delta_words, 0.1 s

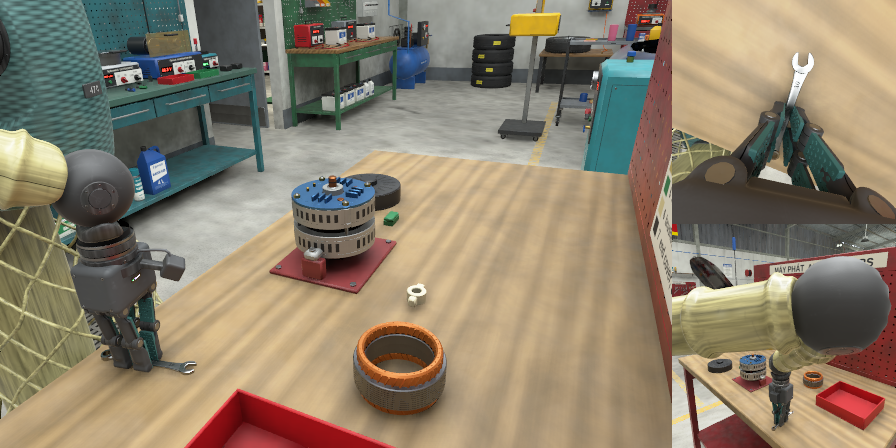R -281 406 491, 0 100 -1, -24 -1 -97, 10. Camera 424, -2 42 91, 100 4 0

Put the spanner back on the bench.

R right 1 down 1 tipaway 0 open 13
